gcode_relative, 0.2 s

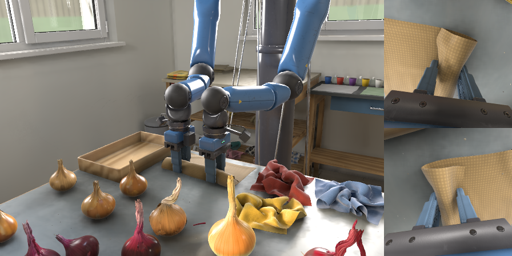R 527 -23 16, 0 1 -100, -100 -2 0, 33. L 525 101 18, 0 -1 -100, 100 2 0, 38. Base. Camera 1262 589 452, -75 -58 -31, -60 80 -3

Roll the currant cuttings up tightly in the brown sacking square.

T1 G91 G1 X0.0 Y-0.1 Z0.5 A0.0 B0.2 C0.1 S30.2
T2 G91 G1 X0.4 Y0.1 Z-0.4 A0.0 B0.0 C0.0 S33.6
